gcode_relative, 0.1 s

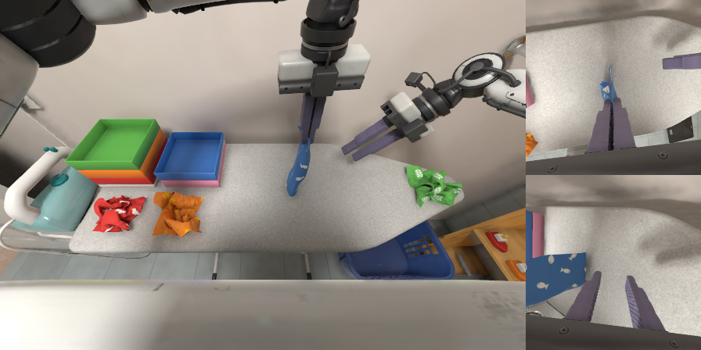R 484 -256 970, 0 58 -82, 0 -82 -58, 41. L 438 -99 1073, 1 -7 -100, 0 -100 7, 3. Base. Head 0 55. Camera 142 0 1345, 57 0 -82, 0 -100 0

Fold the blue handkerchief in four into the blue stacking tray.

T2 G91 G1 X0.0 Y0.0 Z0.0 A0.0 B0.0 C0.0 S0.2
